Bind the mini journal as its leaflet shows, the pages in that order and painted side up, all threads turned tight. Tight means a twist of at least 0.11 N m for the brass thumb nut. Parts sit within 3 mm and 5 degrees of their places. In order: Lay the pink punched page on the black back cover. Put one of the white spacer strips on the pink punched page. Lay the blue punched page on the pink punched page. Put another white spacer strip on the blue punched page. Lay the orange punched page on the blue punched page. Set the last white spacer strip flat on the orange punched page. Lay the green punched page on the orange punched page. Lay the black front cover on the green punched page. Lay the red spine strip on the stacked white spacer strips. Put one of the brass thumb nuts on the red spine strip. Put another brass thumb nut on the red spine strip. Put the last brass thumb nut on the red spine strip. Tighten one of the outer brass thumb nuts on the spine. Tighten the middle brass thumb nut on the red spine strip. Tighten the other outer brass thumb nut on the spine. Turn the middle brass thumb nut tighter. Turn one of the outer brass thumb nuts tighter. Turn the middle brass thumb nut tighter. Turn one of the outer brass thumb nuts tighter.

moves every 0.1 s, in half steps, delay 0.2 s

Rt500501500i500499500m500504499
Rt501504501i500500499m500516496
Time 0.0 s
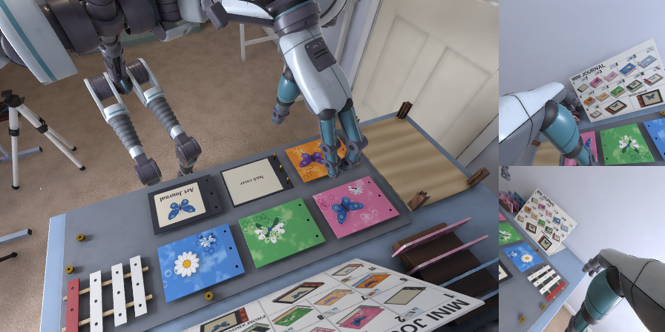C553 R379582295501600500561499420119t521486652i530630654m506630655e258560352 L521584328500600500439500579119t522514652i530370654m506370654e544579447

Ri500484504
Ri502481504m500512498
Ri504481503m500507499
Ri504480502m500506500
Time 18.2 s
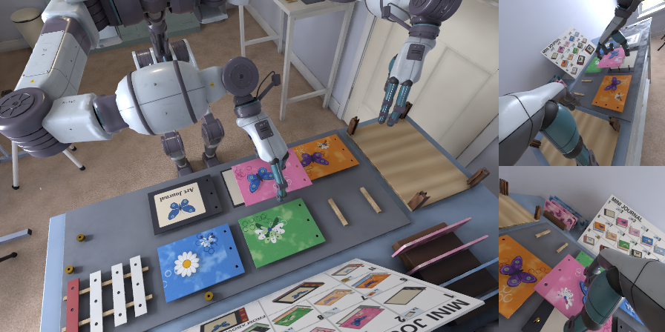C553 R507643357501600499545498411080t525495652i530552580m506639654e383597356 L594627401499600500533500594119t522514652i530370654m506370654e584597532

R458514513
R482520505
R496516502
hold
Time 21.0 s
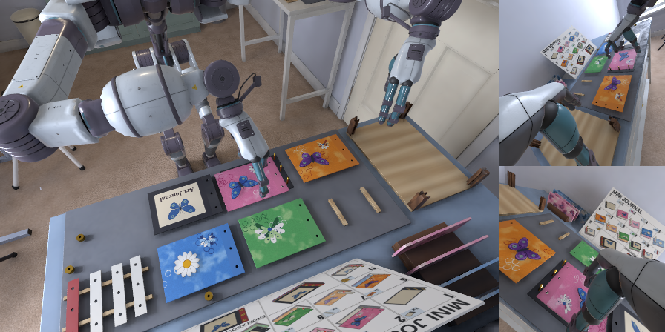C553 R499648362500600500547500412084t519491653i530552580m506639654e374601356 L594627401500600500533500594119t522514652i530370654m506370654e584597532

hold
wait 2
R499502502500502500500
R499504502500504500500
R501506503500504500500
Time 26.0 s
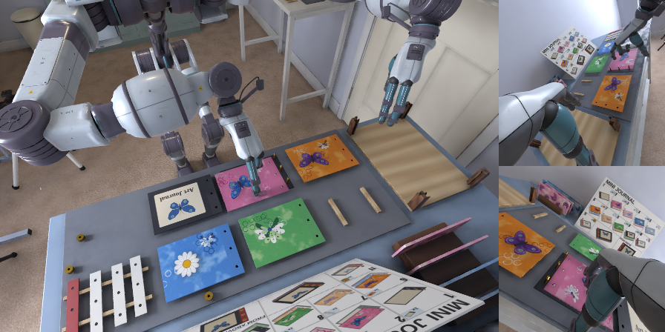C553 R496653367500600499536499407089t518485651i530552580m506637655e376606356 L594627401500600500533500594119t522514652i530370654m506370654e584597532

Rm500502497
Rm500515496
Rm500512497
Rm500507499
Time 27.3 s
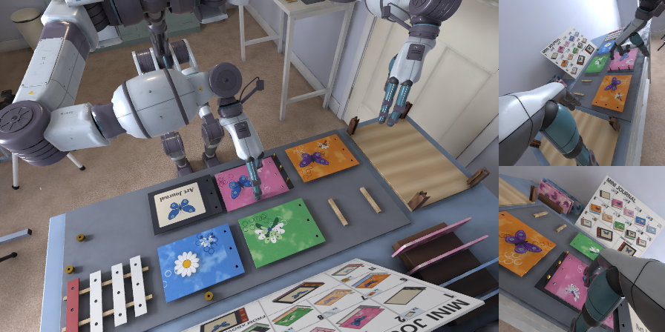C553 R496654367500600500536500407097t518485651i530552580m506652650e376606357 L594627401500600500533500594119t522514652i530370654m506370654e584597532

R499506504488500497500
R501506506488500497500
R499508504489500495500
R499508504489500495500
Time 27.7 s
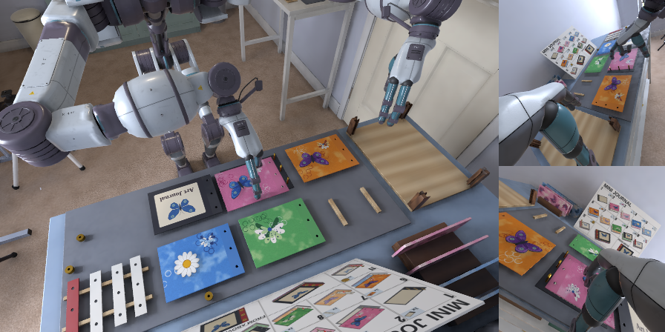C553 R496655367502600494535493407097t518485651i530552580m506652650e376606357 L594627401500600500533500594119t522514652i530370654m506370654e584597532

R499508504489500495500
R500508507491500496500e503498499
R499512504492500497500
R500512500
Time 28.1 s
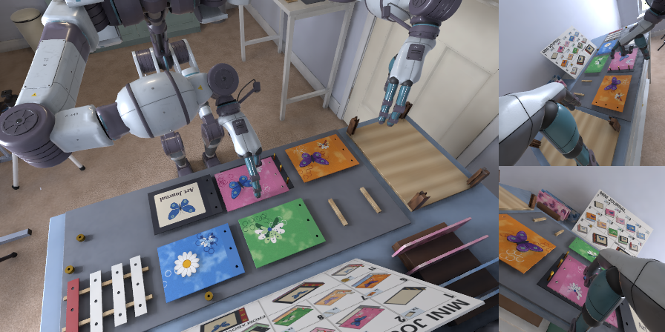C553 R496656368505599486535485408097t518485651i530552580m506652651e376608357 L594627401500600500533500594119t522514652i530370654m506370654e584597532

R498514499
R498512499
R500508500
Rm499499500
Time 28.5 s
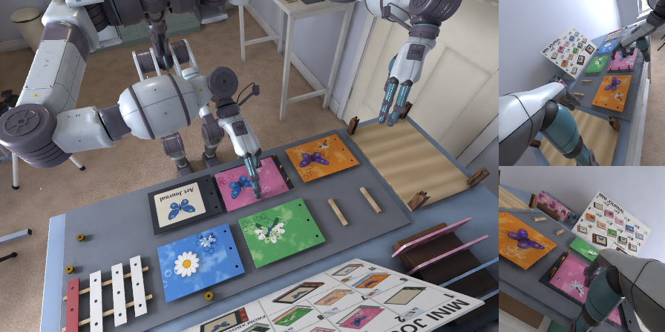C553 R496659368506598483535482408097t518485651i530552580m506652651e376608357 L594627401500600500533500594119t522514652i530370654m506370654e584597532

Rm499498500
Rm499497501
hold
R498500503m500497502
R497500508
R496502509m501497502
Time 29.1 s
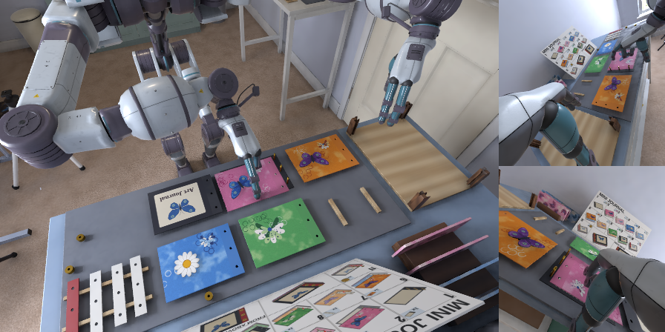C553 R496659368506598483535482408097t518485651i530552580m505652650e376609357 L594627401500600500533500594119t522514652i530370654m506370654e584597532

R496502509
R494502508
R494500508m501495501
hold
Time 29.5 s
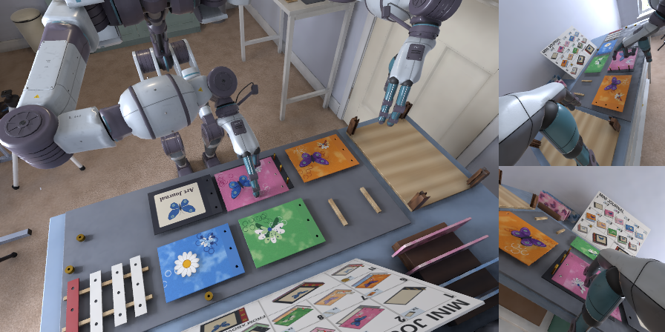C553 R495659370506598483535482408097t518485651i530552580m506652651e376609357 L594627401500600500533500594119t522514652i530370654m506370654e584597532

R501502503m500495500
Rm499497500
Rm498499500
R501498498m498500501
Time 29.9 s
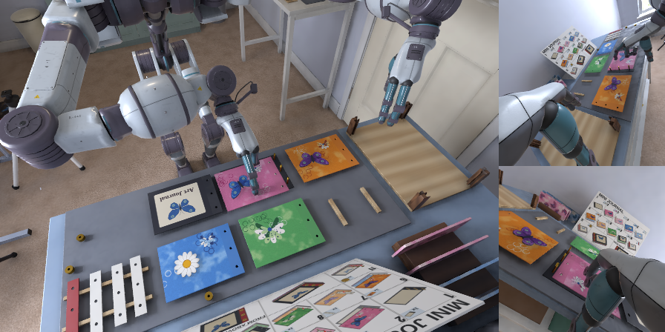C553 R495659371506598483535482408096t518485651i530552580m506650650e376610357 L594627401500600500533500594119t522514652i530370654m506370654e584597532

R502490494502500501500m498501502
R503482488503500502500m499500502
R506480473506500502500m501501501e495480497
R509484461508500503500m501501499e495478497
R510486459506500502500m501501499
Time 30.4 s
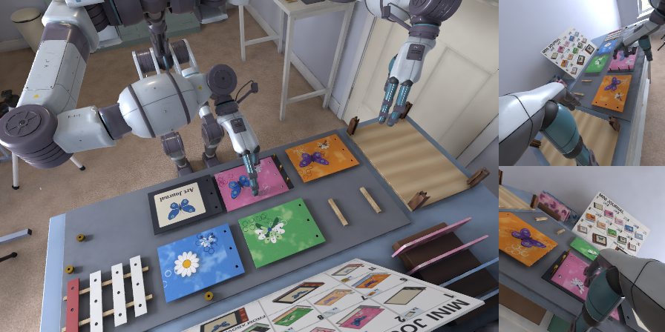C553 R495657370506599484535483408096t518485651i530552580m504651651e377609357 L594627401500600500533500594119t522514652i530370654m506370654e584597532

R509488468504500501500
R506492480t500509503
Rt501516506
R501502498500500500500t501514504
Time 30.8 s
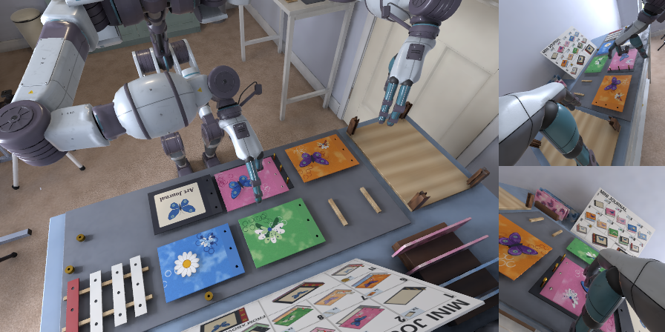C553 R497654363504599488535488407104t518478648i530552580m505652651e376605356 L594626402500600500533500594119t522514652i530370654m506370654e584597532

Rt500510503
Rt500505501
Rt500505501m500490503
Rm500489503
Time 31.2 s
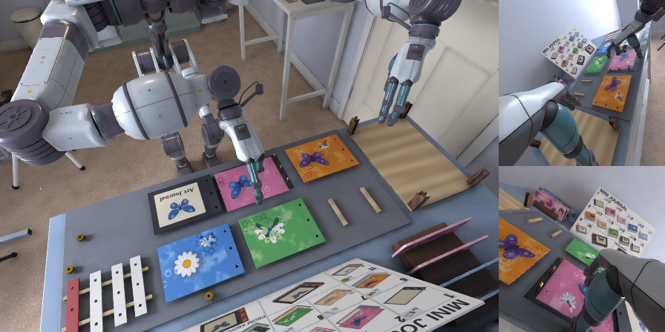C553 R497653362504599490535489407092t518490652i530552580m505652651e376605356 L594626401500600500533500594119t522514652i530370654m506370654e584597532

Rt499505501m500490502
Rm500495500
hold
Rt499505501
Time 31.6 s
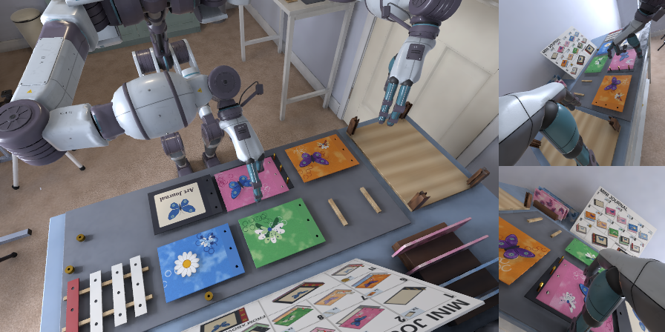C553 R497653362504599490535489407087t518490652i530552580m505642654e376605356 L594627401500600500533500594119t522514652i530370654m506370654e584597532

Rt498505501
hold
Rt498505501
Rt497505501
hold
Rt497505501
Rt497505501
R498506499t496506501
R500510500t496505500
R500514500t496503500
R500518500t496504500
R498520499t496506501
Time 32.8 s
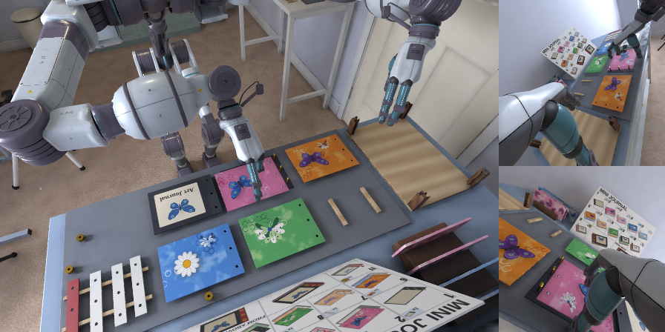C553 R498653362504599490535489407083t515492653i530552580m505639653e376605356 L594626402500600500533500594119t522514652i530370654m506370654e584597532

R498520499t496506501
Rt495506501
Rt495505500
Rt495503499
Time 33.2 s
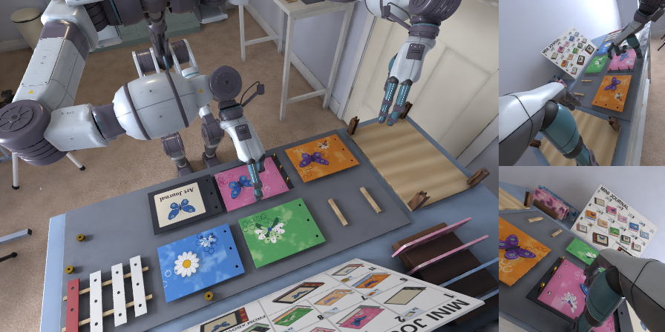C553 R498654362503600492535491407083t513492652i530552580m505639653e376606356 L594626402500600500533500594119t522514652i530370654m506370654e584597532

Rt495500498
R496514499496498499500t495505500
R496510499499498502500
R496504499502498501500
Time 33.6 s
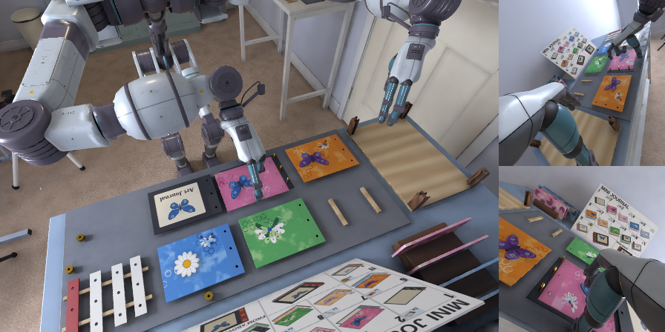C553 R498654362503600492534492406083t513492652i530552580m505639653e376606356 L594626402500600500533500594119t522514652i530370654m506370654e584597532

R496498499503498502500t495506501
R497492501503498502500t498505501
R501488503504498501500t504495500
Rt508488498
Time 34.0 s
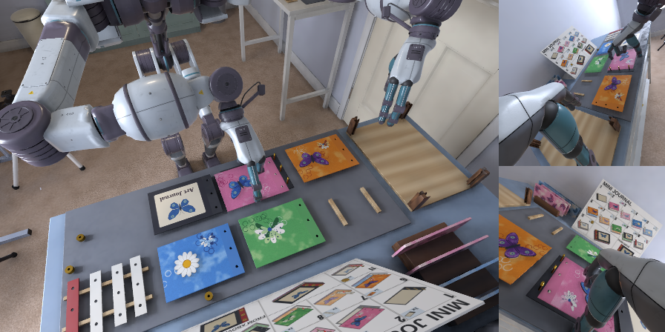C553 R497654362501600496535496406079t508497652i530552580m505639653e376606356 L594627401500600500533500594119t522514652i530370654m506370654e584597532

R500498500502500501500t509488498
Rt506492499
hold
Rm500504500
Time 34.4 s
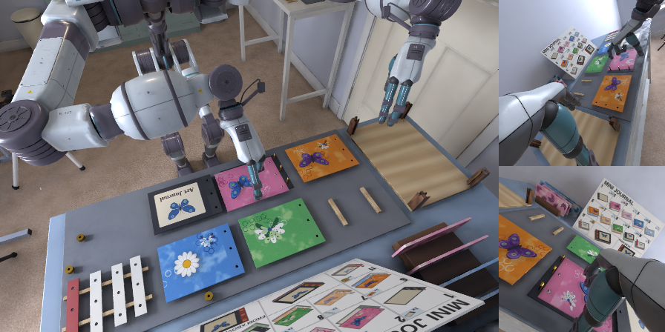C553 R497653363501600498535498406087t515488652i530552580m505639653e376605356 L594627401500600500533500594119t522514652i530370654m506370654e584597532

hold
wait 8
R500504500
R500506500e498496499
R500508500
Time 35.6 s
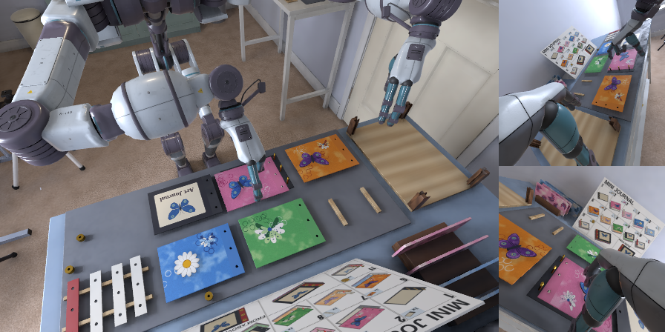C553 R497653363500600498535498406092t518485651i530552580m505643653e376605356 L594627401500600500533500594119t522514652i530370654m506370654e584597532

R500504500
R500504500
hold
hold
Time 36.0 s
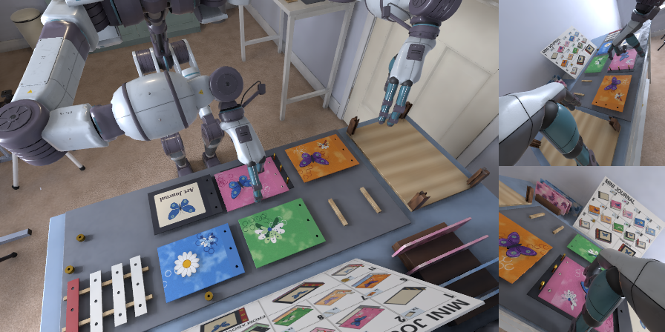C553 R497654363500600498535498406092t518485651i530552580m505643653e376605356 L594627401500600500533500594119t522514652i530370654m506370654e584597532

hold
R497502505
R496502509
R495502511
R494500513m501499499
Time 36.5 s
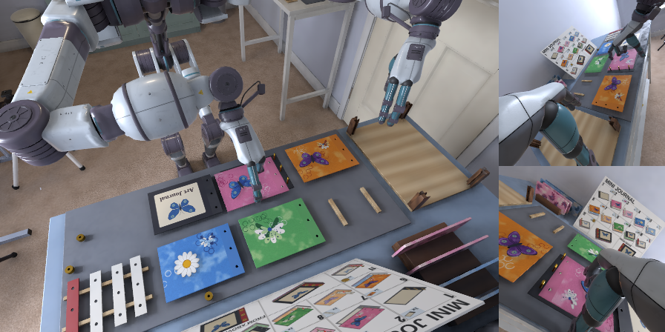C553 R497654363500600498535498406092t518485651i530552580m505644653e376605356 L594627401500600500533500594119t522514652i530370654m506370654e584597532

R494500513
R496500514m501498500
hold
hold
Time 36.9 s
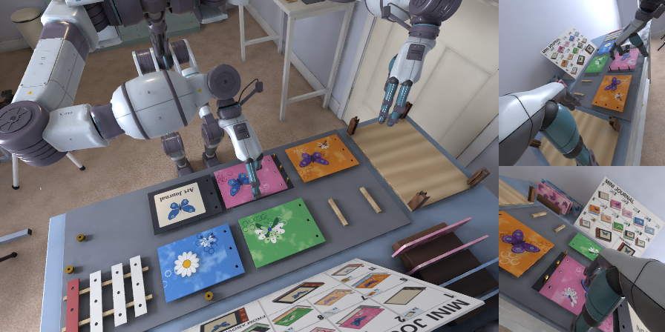C553 R496654366500600498535498406092t518485651i530552580m506643652e375606356 L594627401500600500533500594119t522514652i530370654m506370654e584597532

Rm499500501
Rm498501501
R499500502m498501501
R496500509m498501501
R493502514m499501500
R492502519m501499500
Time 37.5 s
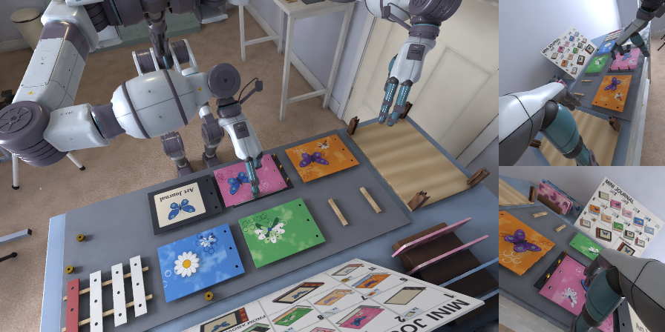C553 R496654367500600498535498406092t518485651i530552580m505644653e376606356 L594627401500600500533500594119t522514652i530370654m506370654e584597532

R493500522m502497499e500496500
R493500522m503497499
R493500522m503497499
R492502519m501499500
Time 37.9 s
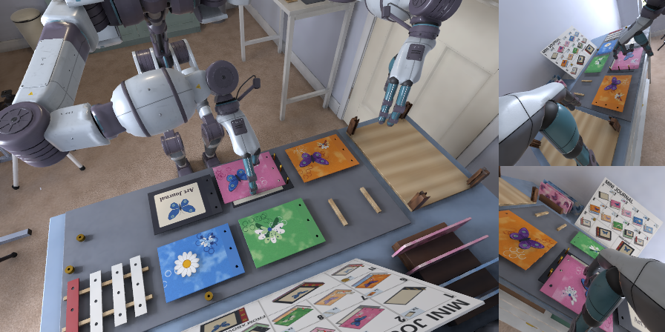C553 R494654370501600498535498406093t518485651i530552580m505644653e375606357 L594627401500600500533500594119t522514652i530370654m506370654e584597532

R493500517m499500501
R495500511m497502501
Rm496502502
Rm496501502
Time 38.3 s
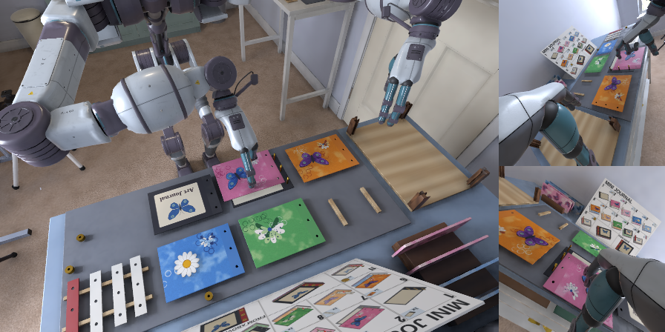C553 R493654374501600498535498406092t518485651i530552580m507643652e376607357 L594627401500600500533500594119t522514652i530370654m506370654e584597532

hold
R501500498m500497500
R502494497503500502500m502499498
R503486492506500502500m505502497
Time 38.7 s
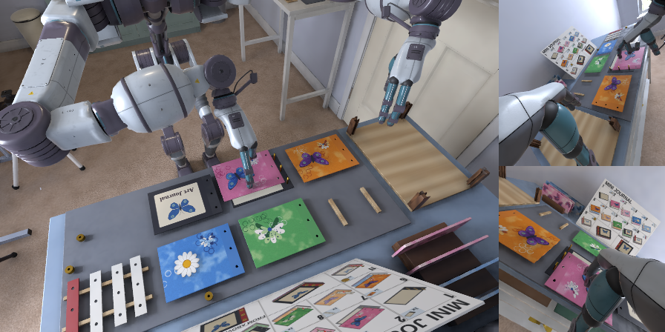C553 R492654375500600498535498407093t518485651i530552580m503645654e376607357 L594627401500600500533500594119t522514652i530370654m506370654e584597532

R507482483512500503500m504501497
R511482476516500506500m501499500
R513484473519500508500m499498501e507486497
R512486474519500508500e507486497
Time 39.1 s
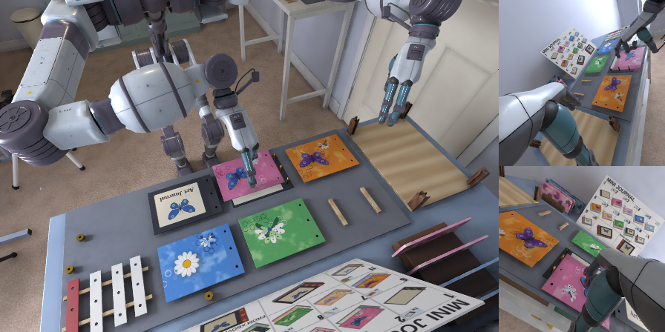C553 R493652373498600504535504407093t518485651i530552580m508645651e376606357 L594627401500600500533500594119t522514652i530370654m506370654e584597532

R509492479514500504500
R504498486509500501500
R502506494504500501500
R499508497
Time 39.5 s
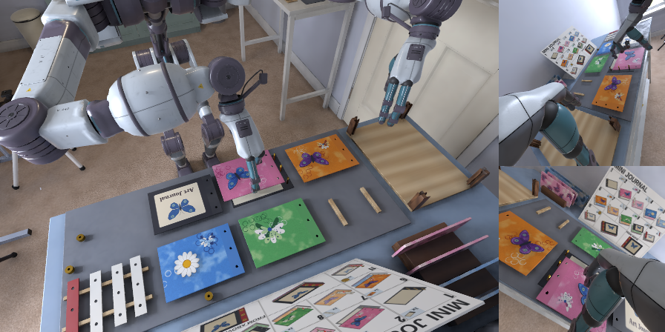C553 R495649369494599515535517408092t518485651i530552580m506643652e377603356 L594627401500600500533500594119t522514652i530370654m506370654e584597532

R500508500
hold
hold
R498500506m499500501
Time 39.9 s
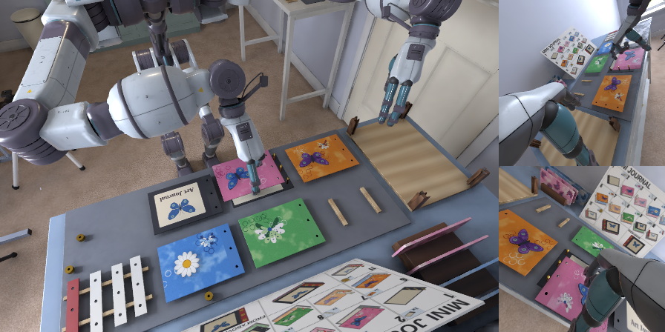C553 R495650368494598517535518408092t518485651i530552580m506643652e377604356 L594627401500600500533500594119t522514652i530370654m506370654e584597532

R496500514
R493500517m498499502
R494500516m499498501
R494502516m499496501
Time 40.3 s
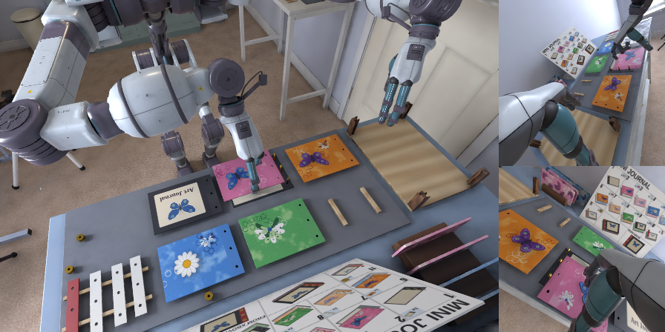C553 R495650370494598516535518408093t518485651i530552580m505645653e377605356 L594627401500600500533500594119t522514652i530370654m506370654e584597532

R494502516m501495500
R493502514m502495500
R494500516m503496499
R493500517m503499499
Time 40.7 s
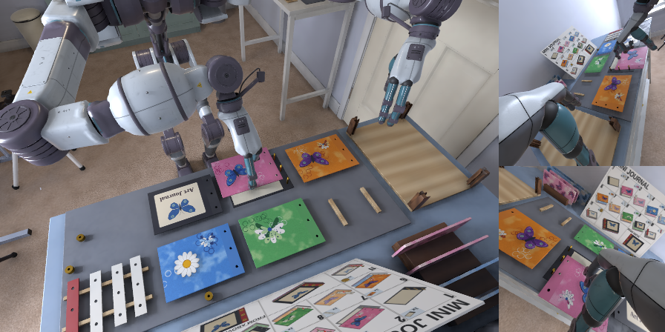C553 R494650373494599516535517408091t518485651i530552580m505642653e377605356 L594627401500600500533500594119t522514652i530370654m506370654e584597532

R493500517m502502499e500496500
R494500516m499504500e498494499
R494500516m497504501
R494500516
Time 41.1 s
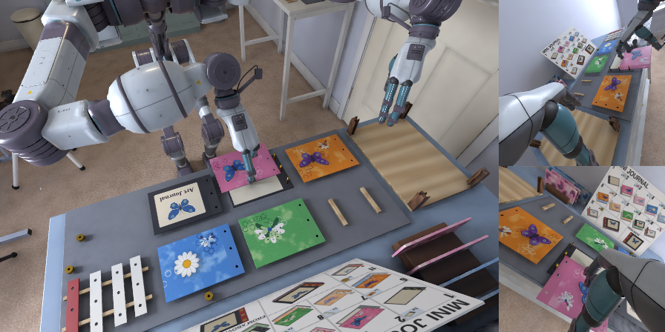C553 R492650377494598516535518408091t518485651i530552580m508641652e376605356 L594627401500600500533500594119t522514652i530370654m506370654e584597532

R496500514m497500501
R497500508m498496502
Rm499494502
Rm501492501
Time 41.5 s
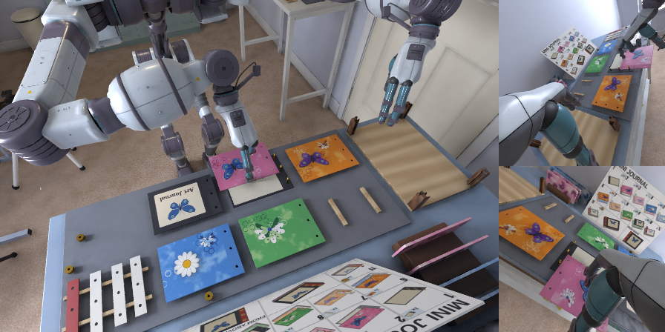C553 R491650380494598516535517408093t518485651i530552580m505646653e376605356 L594627401500600500533500594119t522514652i530370654m506370654e584597532

Rm502493500
Rm503495499
Rm503501499
Rm503507498
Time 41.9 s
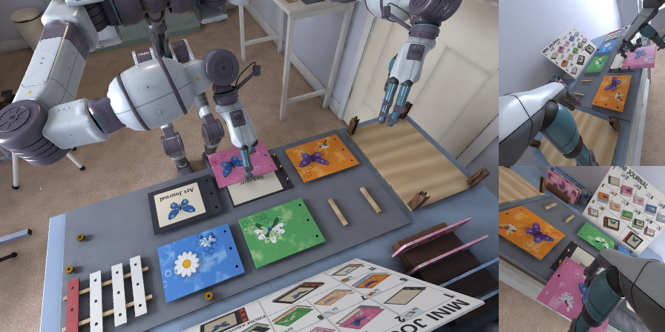C553 R491650380494598516535518408090t518485651i530552580m506638653e377605356 L594627401500600500533500594119t522514652i530370654m506370654e584597532

Rm500507499
R500496500m498504500
R501494496
R502492494
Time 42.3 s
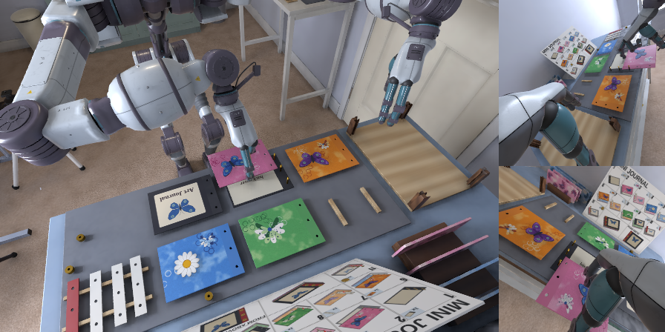C553 R491650380494598517535518408092t518485651i530552580m508644652e377605356 L594627401500600500533500594119t522514652i530370654m506370654e584597532

R503494492m499499501
R503496492
R503500492496500499500
R502506497488500497500
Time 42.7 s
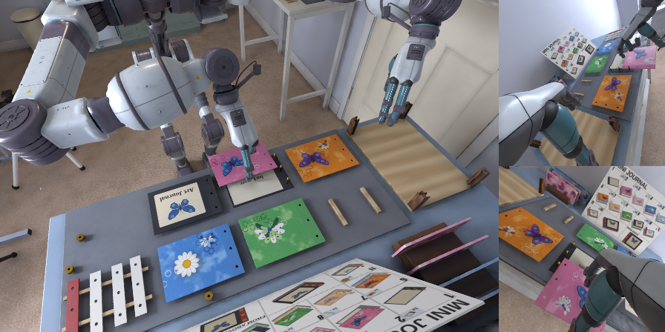C553 R492649378494598517535518408092t518485651i530552580m506644653e377605356 L594627401500600500533500594119t522514652i530370654m506370654e584597532

R501514503483500493500
R500518507479500491500
R500520507477500492500e500502500
R500522507477500492500e504502501
